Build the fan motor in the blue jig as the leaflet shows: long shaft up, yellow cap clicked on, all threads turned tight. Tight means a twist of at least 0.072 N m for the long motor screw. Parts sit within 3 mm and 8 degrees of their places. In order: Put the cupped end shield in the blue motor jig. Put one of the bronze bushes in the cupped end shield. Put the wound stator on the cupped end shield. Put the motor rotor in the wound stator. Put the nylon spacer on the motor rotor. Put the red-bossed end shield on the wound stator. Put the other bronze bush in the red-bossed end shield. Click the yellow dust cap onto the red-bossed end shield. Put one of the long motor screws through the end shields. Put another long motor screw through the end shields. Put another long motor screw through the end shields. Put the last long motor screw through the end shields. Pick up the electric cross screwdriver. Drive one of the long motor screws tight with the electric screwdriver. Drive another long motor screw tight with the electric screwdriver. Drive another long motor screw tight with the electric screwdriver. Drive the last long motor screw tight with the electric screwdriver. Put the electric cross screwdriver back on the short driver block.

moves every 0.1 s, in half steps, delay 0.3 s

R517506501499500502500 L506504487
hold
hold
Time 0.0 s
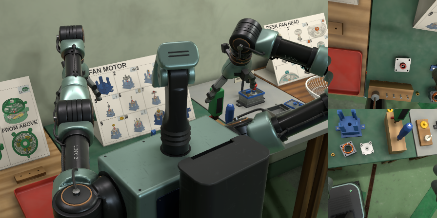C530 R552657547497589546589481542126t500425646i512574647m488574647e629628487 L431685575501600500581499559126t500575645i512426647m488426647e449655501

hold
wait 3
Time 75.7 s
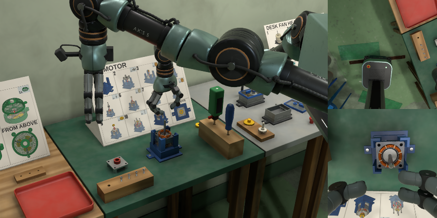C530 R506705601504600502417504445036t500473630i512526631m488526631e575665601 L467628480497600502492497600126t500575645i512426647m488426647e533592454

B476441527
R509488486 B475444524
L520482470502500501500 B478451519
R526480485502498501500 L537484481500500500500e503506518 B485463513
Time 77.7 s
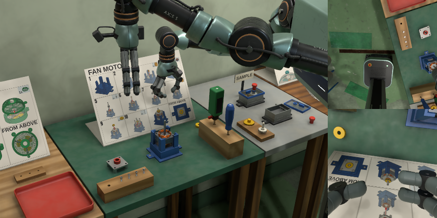C530 R507707633504600503425505434035t500473630i512526631m488526631e582660648 L478629508500600501480499598126t500575645i512426647m488426647e553597491

R583534547516482487500t500499499i500499499m500499499
R587538545517484480500t500502498i500497498m500497498
R587542540512488471500t500499500i500499500m500499500
R587542534504490464500t500502499i500497499m500497499
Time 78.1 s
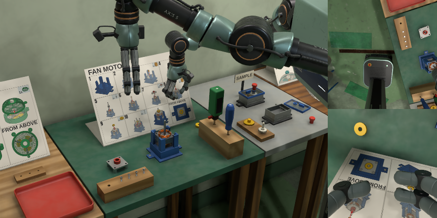C530 R521713642507599513433515428026t500478630i512521631m488521631e592650658 L479629510499600500480499598126t500575645i512426647m488426647e553597491

R589544531497492461500t500501501i500500501m500500501 L505500497
R592544531491492461500t500502500i500499500m500499500
R592544531487494463500t500500501i500501501m500501501
R596542532483494465500
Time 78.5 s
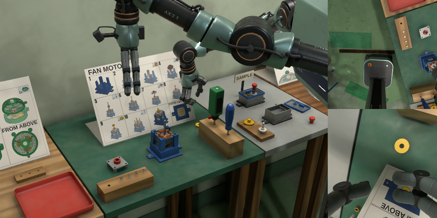C530 R539722650529594518444532423023t500479629i512519630m488519630e597650660 L479629509499600501480499598126t500575645i512426647m488426647e553597491

R591538532476498472500
R584532537470500480500
R567526541465504489500
R548520549464508496500
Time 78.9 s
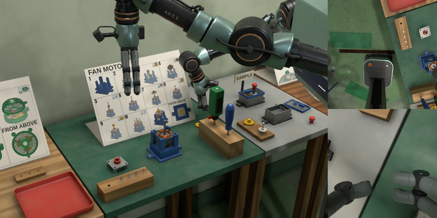C530 R558731656551586508456533417023t500479629i512519631m488520631e602649660 L479629509499600501480499598126t500575645i512426647m488426647e552597491

R516512558472512505500
R488504566478514513500
R456496573490514518500
R435488574502516523500
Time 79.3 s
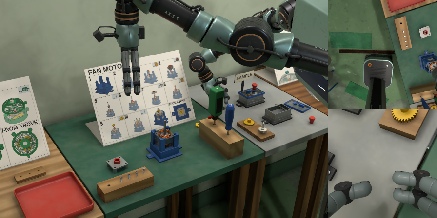C530 R568736666553583485452515413024t500479630i512520631m488520631e603643663 L479629509499600501480499598126t500575645i512426647m488426647e553597491

R422482568512518526500
R416476562519520527500
R415474554523522525500
R413472550523522525500
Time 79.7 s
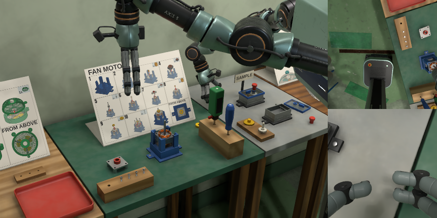C530 R555735681538590478441505420024t500479630i512520631m488520631e597645662 L479629509499600501480499598126t500575645i512426647m488426647e553597491

R414472545522520527500
R418472541522520527500
R425472539521520525500
R436476532516518521500
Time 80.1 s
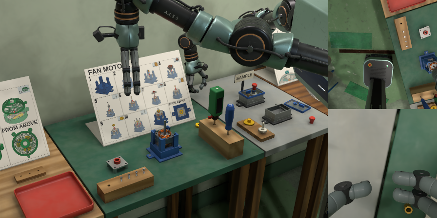C530 R534730694516598489427504432024t500479630i512520631m488520631e590645661 L479629509499600501480499598126t500575645i512426647m488426647e552597491

R452482522513512516500
R468488513509508511500
R488492505505504507500
hold
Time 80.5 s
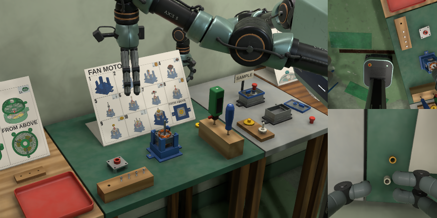C530 R522726700503600498420501440024t500479630i512520631m488520631e585645659 L479629509499600501480499598126t500575645i512426647m488426647e552597491

R504496498502500501500
hold
R503498497
R503508497e495514496 L505510497e502506501
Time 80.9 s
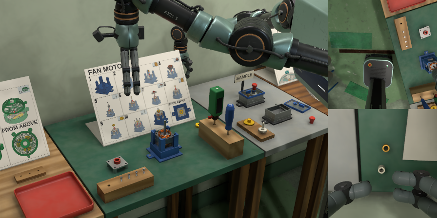C530 R520725701500600500419500442024t500479630i512520631m488520631e585645659 L479629509499600501480499598126t500575645i512426647m488426647e552597491

R504522498e497530497 L505526497e502522501
R504538498e497544497 L507542498e500540500
R503544497e495550496 L507546498e499548502
R503544497e495550496 L507546498e500548500
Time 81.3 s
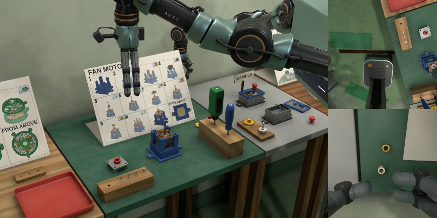C530 R520728701500600500419500442024t500479630i512520631m488520631e584647659 L479632509499600501480499598126t500575645i512426647m488426647e552600491

R503532497e497540500 L507534498e503530500
R504514498e497524500 L508518496e503512500
hold
hold
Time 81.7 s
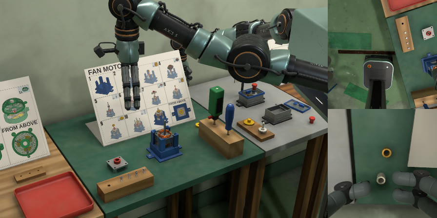C530 R520738701500600500419500442024t500479630i512520631m488520631e584657659 L479641509500600501480499598126t500575645i512426647m488426647e552609491

hold
L505500497
hold
R502504501
